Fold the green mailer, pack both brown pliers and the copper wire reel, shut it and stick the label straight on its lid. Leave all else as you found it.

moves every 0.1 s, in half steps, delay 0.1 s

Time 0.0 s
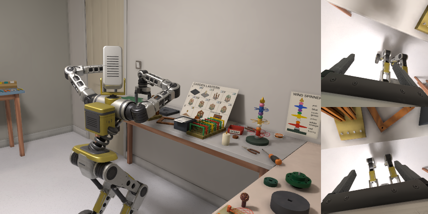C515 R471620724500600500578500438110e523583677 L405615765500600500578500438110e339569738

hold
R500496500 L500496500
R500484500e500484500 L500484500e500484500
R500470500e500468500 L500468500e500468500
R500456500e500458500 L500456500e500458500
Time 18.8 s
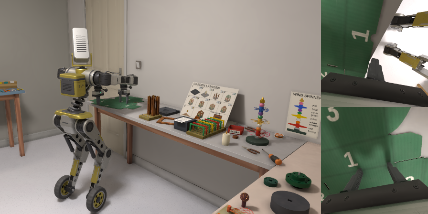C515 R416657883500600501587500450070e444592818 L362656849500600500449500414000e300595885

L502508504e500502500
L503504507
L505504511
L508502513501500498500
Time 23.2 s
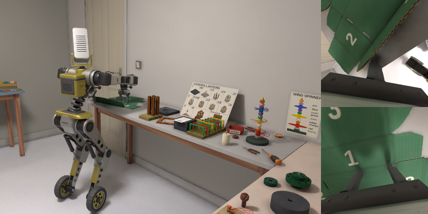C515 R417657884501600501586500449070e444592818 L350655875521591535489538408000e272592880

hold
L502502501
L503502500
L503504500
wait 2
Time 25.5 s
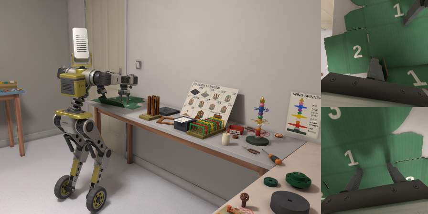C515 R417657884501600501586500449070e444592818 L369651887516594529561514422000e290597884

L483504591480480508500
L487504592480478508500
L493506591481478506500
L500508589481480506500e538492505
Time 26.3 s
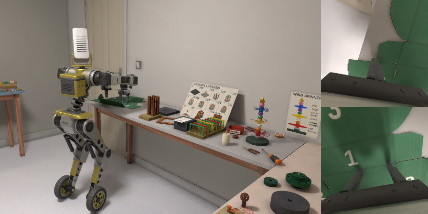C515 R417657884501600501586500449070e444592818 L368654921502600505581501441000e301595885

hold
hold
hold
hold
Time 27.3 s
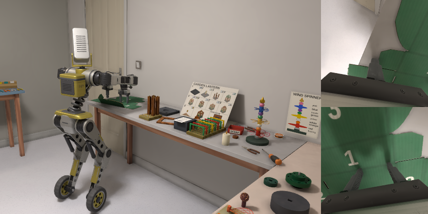C515 R417657884501600501586500449070e444592818 L369655925500600500584500446000e309595885

hold
L500514500
L498524499
L499524502
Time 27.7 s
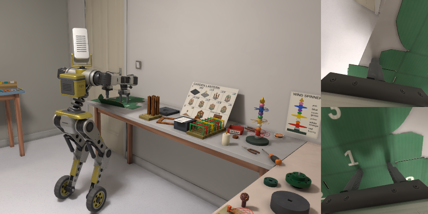C515 R417657884501600501586500449070e444592818 L368656924500600500584500446000e309595885

L502518501
L506510499
L508508496
L512508494
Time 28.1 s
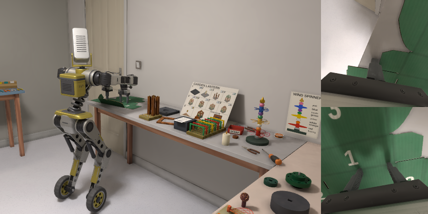C515 R417657884501600501586500449070e444592818 L368658924500600501584501446000e309596884

L515506493
L512502494495500494500
L507494497493500490500
L510484497491502486500
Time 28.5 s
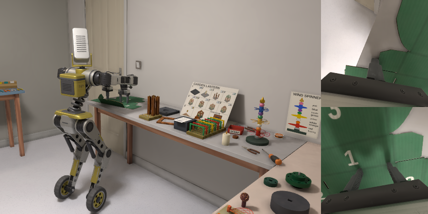C515 R417657884501600501586500449070e444592818 L369658924502600499584498446000e309597884

L511476495489502485500
L515472493489500485500
L520468490491500486500
L525468486
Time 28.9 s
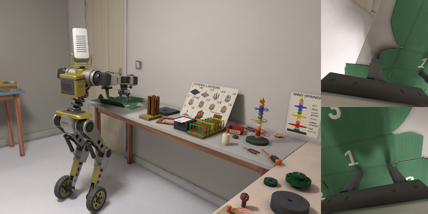C515 R417657884501600501586500449070e444592818 L371651923513599492583485447000e306596885

L523476489
L496506505
L469538522
L471556523
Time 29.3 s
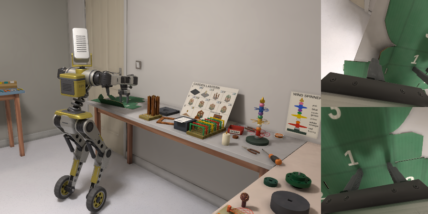C515 R417657884501600501586500449070e444592818 L371650923514599491583483446000e306595885

R497540490 L489554512
L502534501
hold
hold
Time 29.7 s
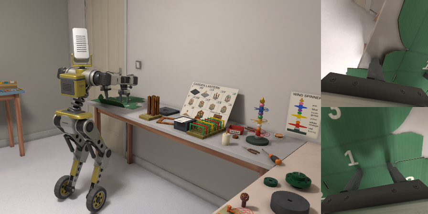C515 R417657884501600502586500449070e444592818 L368657925515599491583483446000e304599884

L514506498495500496500
L526504492491500489500
L530492490487500481500e498500499
L523478489485500477500
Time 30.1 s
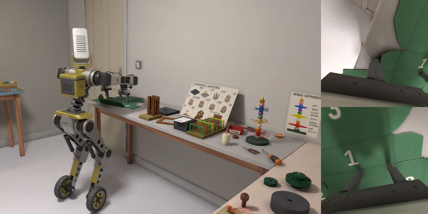C515 R417657884501600501586500449070e444592818 L371657923520597487582476447000e305600884

L532458484485500477500
L546452474485500479500
L560464465491502486500
L559484466498500496500
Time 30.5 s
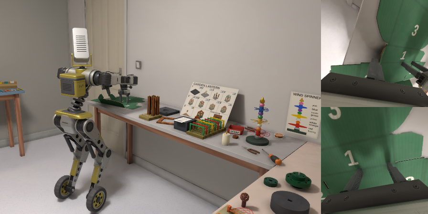C515 R417657884501600501586500449070e444592818 L379648918535591477576458451000e305599884

L552498469504500505500
L546508474508500513500
L540518479510500517500
L536526481511500518500
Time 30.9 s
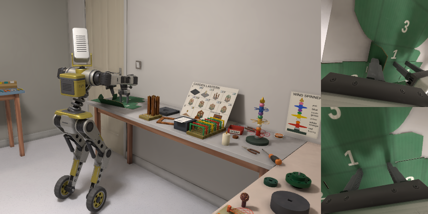C515 R417657884501600501586500449070e444592818 L389648912528594482579467449000e313598883

L528532486513500519500
L519532487513500519500
L507520480517498510500e496496502
L495504469522496501500e457496511
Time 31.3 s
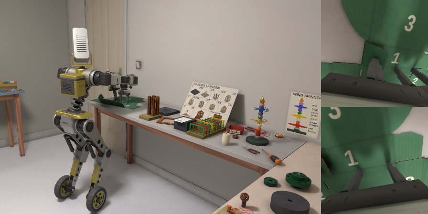C515 R417657884501600501586500449070e444592818 L393653908517598491582481447000e319598882

L485496462522496496500e443496513
L485494459520498497500
R499540494 L480496453510500510500
R500540497 L475498450498500523500
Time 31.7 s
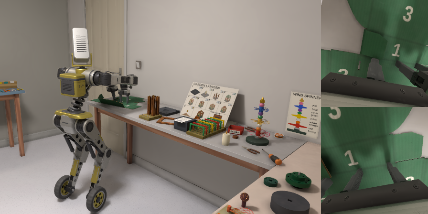C515 R417657884501600501586500449070e444592818 L389652898516598508584491446000e309596884

L484500468496500519500
L494502491
hold
hold
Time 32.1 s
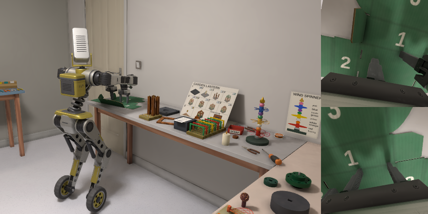C515 R417657884500600501586500449070e444592818 L387651893508600506584497446000e311596884

hold
hold
hold
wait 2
R500516497
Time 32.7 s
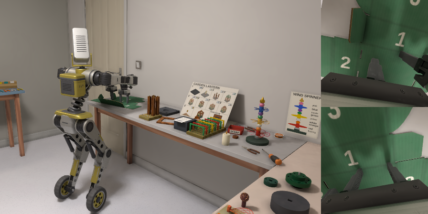C515 R417657884500600501586500449070e444592818 L387651894508600506584497446000e311595884

R501492496 L501504498497502500500
R510478480 L489502467493512510500
R523466462 L477500439491528516500
R533472440 L484500454493562513500
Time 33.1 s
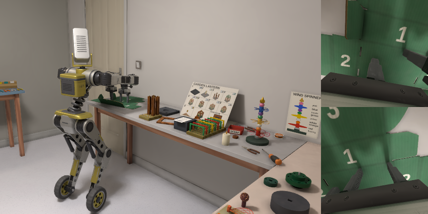C515 R418654882500600500586500449070e446590817 L385652889503600502581499441000e311596884

R537480428500500500460 L493502485498592506540e502488501
R538488421500500500460 L500502500500606500540e500484503
R537496418500500500460e553486427 L500500500500610500540
R538500417499500502467 L500502500500610500540
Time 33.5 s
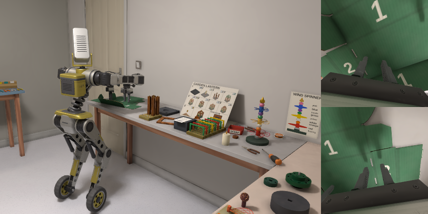C515 R426650866500600501586500449030e458587804 L384652885500600500526500403049e312594884

R537500415 L500504500500606500540
R532500415 L504518498500580500515
R525502414498500499500 L507532497500550500500
R508504417502500497500 L505544496500532500500
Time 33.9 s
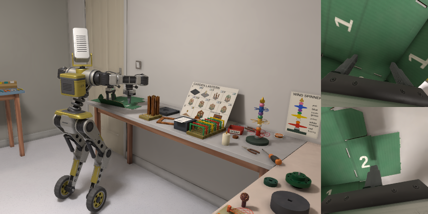C515 R433650848500600501586501449000e467586787 L384654885500600500460500408094e312593884

R488504417509502494500 L504548498500524500500
R469504423515502489500 L501536498500514500500
R455508433519502487500
R443510449519502487500
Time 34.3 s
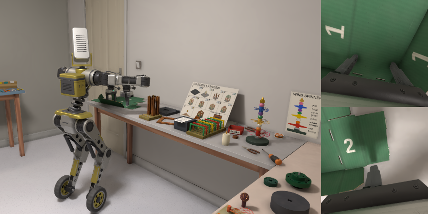C515 R430650830506599510586500449000e471586771 L385657885500600500449500414094e314595884

R435510467521502488500
R433512511522502486500
R442516547522502486500e477524600
R469520556522502486500e475524578
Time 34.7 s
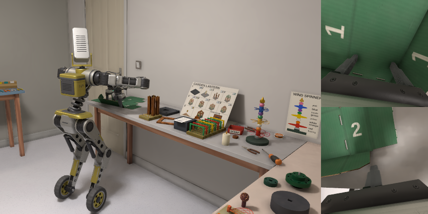C515 R414653828518594528585500447000e469591781 L385657885500600500449500414094e314595884

R501520550521502488500
R528508547513502492500
R538488553
R527472559
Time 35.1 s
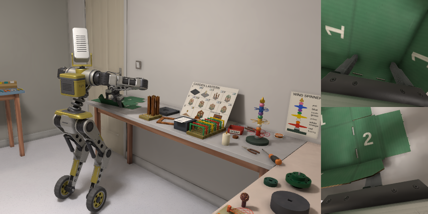C515 R417655837524590537584500446000e467594785 L385657885500600500449500414094e314595884

R507468562
R484472563
R467482555
R457494543
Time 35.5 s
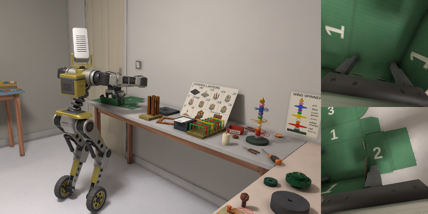C515 R417649850524590537584500446000e465590791 L385657885500600500449500414094e314595884

R453502530
R452514515
R459520505499500502500
R495516506492500504500
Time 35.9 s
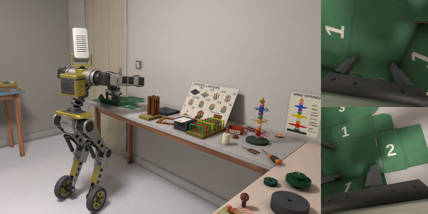C515 R406650854524590537584500446000e457592804 L385657885500600500449500414094e314595884

R539508511486500509500
R571504514483500513500
R586504518482500511500
R590502523482500511500
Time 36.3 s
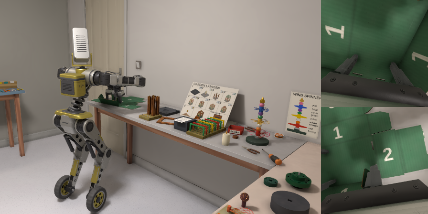C515 R416651856518594528584500446000e461591799 L385657885500600500449500414094e314595884

R590502526482500511500
R588506529483500510500
R585508532485500511500
R581510539485500511500
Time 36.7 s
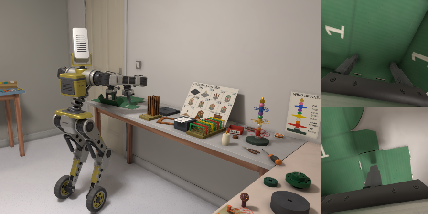C515 R434651862510598515584500446000e465588792 L385657885500600500449500414094e314595884

R575514547483500510500
R557516544481500509500
R541514535483500510500
R523510519
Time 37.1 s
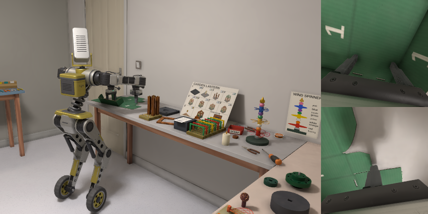C515 R448654870502600503584500446000e462589798 L385657885500600500449500414094e314595884

hold
R503502502500500500500
hold
hold
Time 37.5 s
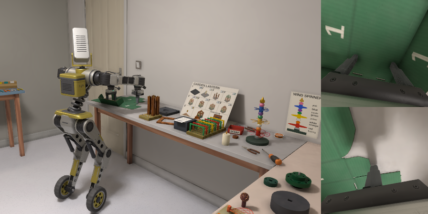C515 R450654872500600500584500446000e460590801 L385657885500600500449500414094e314595884

R500504503
hold
R500506503
R501506506
R501506506
hold
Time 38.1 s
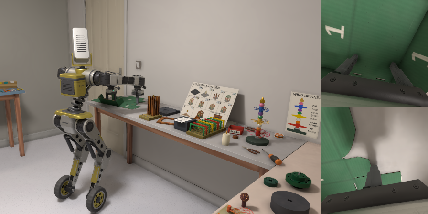C515 R450655872500600501584500446000e459590801 L385657885500600500449500414094e314595884

hold
R501514498498502499500
R501524496498504499500
R502524497
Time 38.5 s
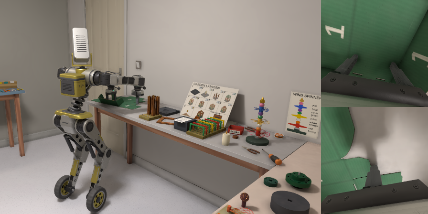C515 R450656872501600500583500445000e459590801 L385657885500600500449500414094e314595884

R502518501
R499510504
R495508506499500502500
R491506509
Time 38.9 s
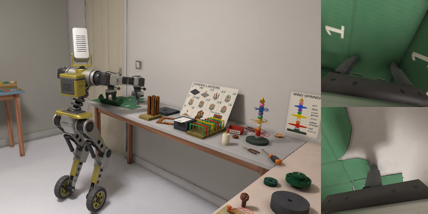C515 R450658871501600500583499444000e459592801 L385657885500600500449500414094e314595884

R487506511500500503500
R491500509504500505500
R491494509507500510500
R490484510511500515500
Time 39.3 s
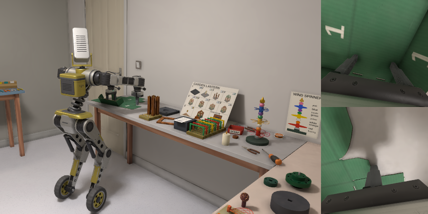C515 R449658872499600501583502444000e459592801 L385657885500600500449500414094e314595884

R487476511511498518500
R485470514511498515500
R481468516509500514500
R477468518
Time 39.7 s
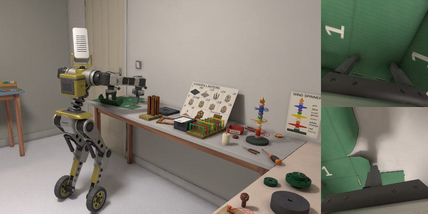C515 R448652873489599508582514444000e462591798 L385657885500600500449500414094e314595884

R478476516
R504506501
R530538482
R531556481
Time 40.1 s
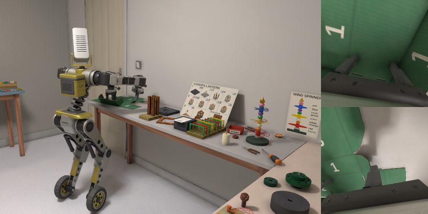C515 R448650873486599509582517445000e462590797 L385657885501600500449500414094e314595884

R515554493 L496536499
R503534502
hold
hold
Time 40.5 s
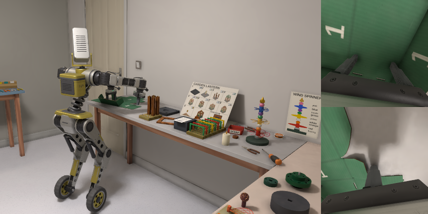C515 R451658871486599510582517445000e463594795 L385657885500600500449500414094e314595884

R492506511504498505500
R483502520507498510500
R478492521513498519500
R481478516514500525500
R471458523517500525500
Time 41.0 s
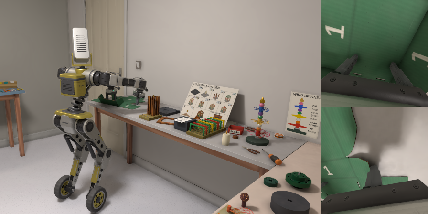C515 R448657873479597514581526447000e463595794 L385657885500600500449500414094e314595884

R457452533515500521500
R445464539508498513500 L497536498500504500500
R446482540e484488535
R451496536496500495500
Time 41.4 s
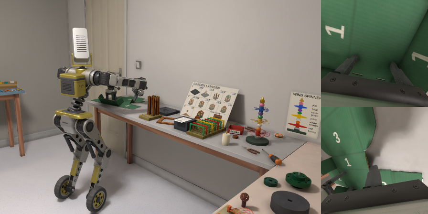C515 R440648878465591523576542450000e463595794 L385657885500600500449500414094e314595884

R458506531492502487500
R463518527487500483500
R467526525486500482500
R475532521487500481500
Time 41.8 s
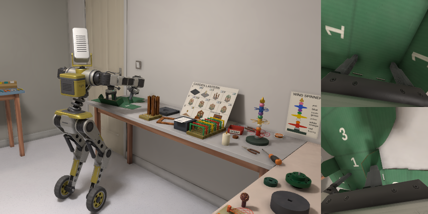C515 R430648885472594518579533448000e457592804 L385657885500600500449500414094e314596884

R481532516489500482500
R490524510493500490500
R498506506498500496500
R505474504498500496500
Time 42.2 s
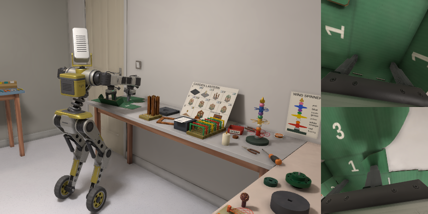C515 R426654888484598511582519446000e450592812 L385657885501600500449500414094e314596884

R508446506495500494500
R515434506493500493500
R528438503493500493540
R548458495494500491540
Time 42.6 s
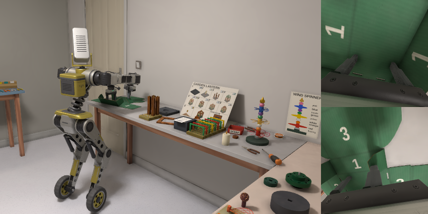C515 R427644888489599508583514445000e449587814 L385657885501600500449500414094e314596884

R559482491494500491528
R543496492
hold
hold
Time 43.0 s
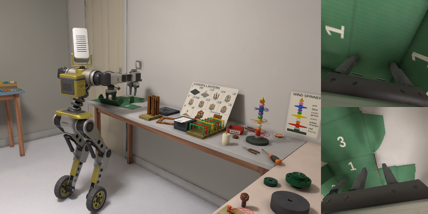C515 R437638886494600504583507445044e451582813 L385657885500600500449500414094e314596884

R500504503
hold
R500510503
R499538504
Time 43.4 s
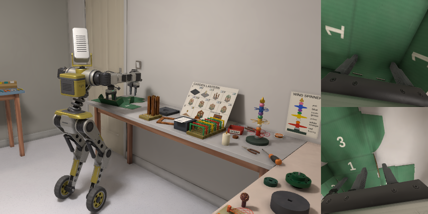C515 R437638886494600505583507445044e451582813 L385657885500600500449500414094e314596884

R496562505498498499497
R498552503
R500526503500500500497
hold
